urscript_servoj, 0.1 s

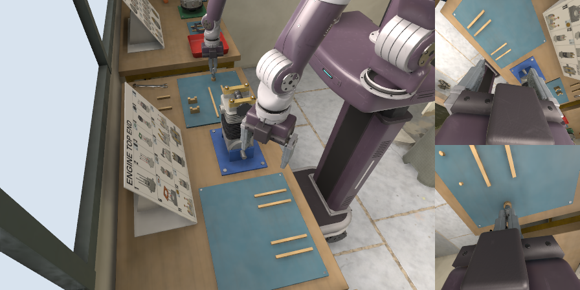R joints 38 56 35 69 1 20 -122, 390 -444 66, 0 1 -100, 99 -13 0, 9. L joints 13 13 32 103 0 31 31, 398 267 283, 0 0 -100, 70 -72 0, 94. Torso joints 824. Base. Camera 587 657 787, -12 -65 -75, -98 21 -2
servoj([0.6636, 0.9739, 0.6098, 1.2039, 0.0220, 0.3554, -2.1296]) # right
rq_move(230) # right
servoj([0.2312, 0.2354, 0.5611, 1.7999, 0.0018, 0.5404, 0.5365]) # left
rq_move(0) # left
set_torso([0.824])
set_base([0.000, 0.000, 0.0000])

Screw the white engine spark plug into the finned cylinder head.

servoj([0.6578, 0.9012, 0.6186, 1.2572, 0.0218, 0.3664, -2.1236]) # right
rq_move(238) # right
servoj([0.2317, 0.2350, 0.5613, 1.8004, 0.0022, 0.5399, 0.5357]) # left
